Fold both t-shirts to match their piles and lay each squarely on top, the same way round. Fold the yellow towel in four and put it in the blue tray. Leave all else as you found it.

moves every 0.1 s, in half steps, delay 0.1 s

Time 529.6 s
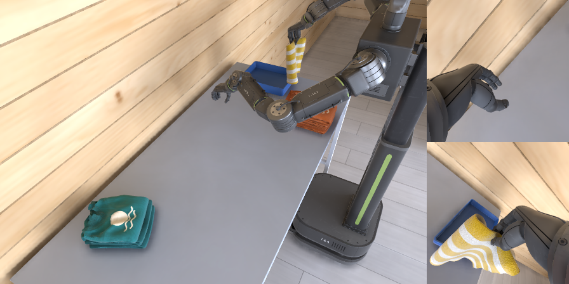C543 R593679623499600500419499559003t508526604i519541605m502542607r489540603l476540592e679623643 L500713555490599509574514435032t513483604i518438605m504438605r489438602l477436592e553673467

R529524482
R526534484
R522542486
R519542488
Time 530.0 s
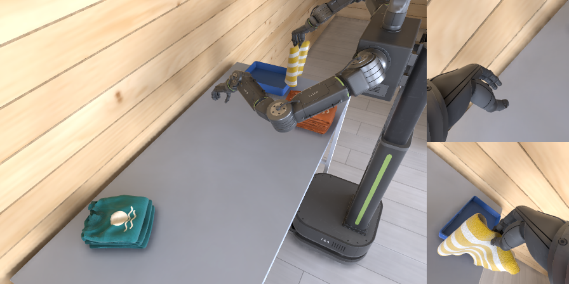C543 R597683620500600500419500559003t508526604i519541605m502542607r489540603l476540592e682625643 L500713555490599509574514435032t513483604i518438605m504438605r489438602l477436592e553673467

R512530493
hold
hold
hold
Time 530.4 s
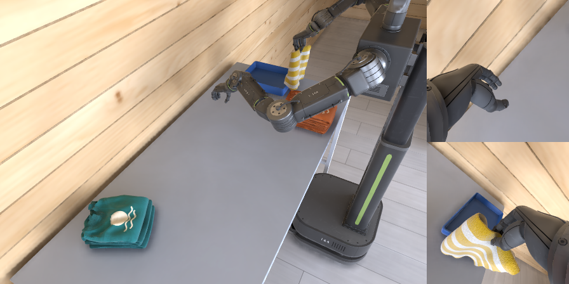C543 R599688619500600500420500559003t508526604i519541605m502542607r489540603l476540592e682627644 L500713555489599509574514435032t513483604i518438605m504438605r489438602l477436592e553673467

hold
hold
hold
hold
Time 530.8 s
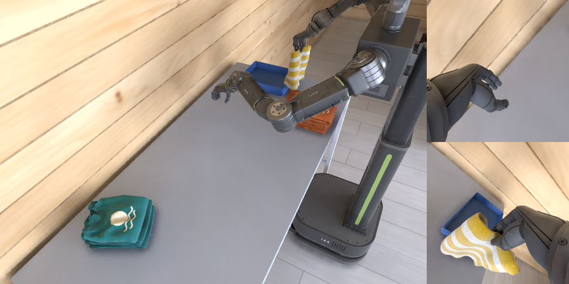C543 R599688619500600500419500559003t508526604i519541605m502542607r489540603l476540592e682627644 L500714555489599509574514435032t513483604i518438605m504438605r489438602l477436592e553673467

hold
hold
hold
R494506501
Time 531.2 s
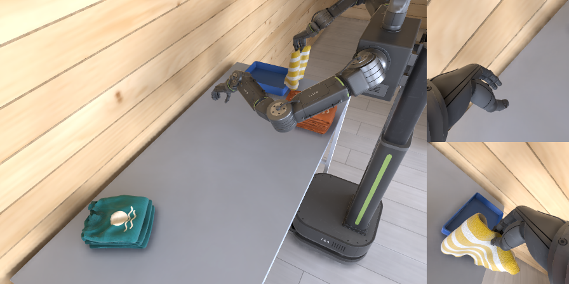C543 R599688619500600500419500559003t508526604i519541605m502542607r489540603l476540592e682627644 L500714555489599509574514435032t513483604i518438605m504438605r489438602l477436592e553673467

R487514506
R480522510e475496501
R475524513
R473522514
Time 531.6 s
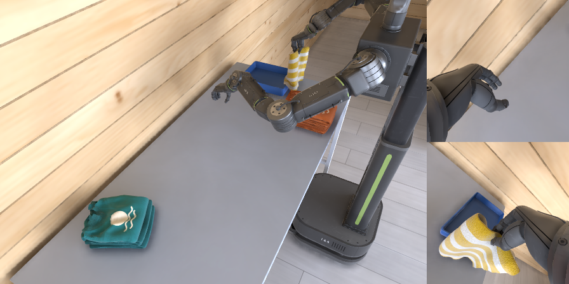C543 R597691620500600500419500559003t508526604i519541605m502542607r489540603l476540592e680628644 L500713555489599509574514435032t513483604i518438605m504438605r489438602l477436592e553673467

R470522516499500498500
R467520518
R463520520498498497500
R461518521
